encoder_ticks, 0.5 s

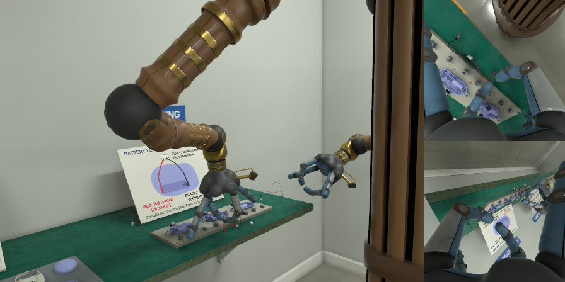R joints -32 -41 38 111 83 -60 -85, 386 -246 941, 44 71 -54, 29 46 84, 12, tips 0 -16 163, 146 0 158, 0 16 163, -146 0 158. L joints 64 52 -126 114 43 -73 67, 435 128 900, 0 -14 -99, -100 0 0, 14, tips 0 17 163, 146 0 157, 0 -17 163, -146 0 158. Torso joints 600. Base. Camera -320 846 1302, 74 -66 -13, -67 -74 -4
1680,1580,2478,3315,2993,1370,1081,12,0,-16,163,146,0,158,0,16,163,-146,0,158,2778,2637,611,3349,2538,1217,2810,14,0,17,163,146,0,157,0,-17,163,-146,0,158,600,0,0,2048

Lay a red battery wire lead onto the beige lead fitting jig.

1680,1579,2478,3315,2994,1370,1081,11,0,-16,163,146,0,158,0,16,163,-146,0,158,2802,2593,623,3351,2497,1164,2933,18,0,19,163,146,0,157,0,-19,163,-146,0,158,600,0,0,2048
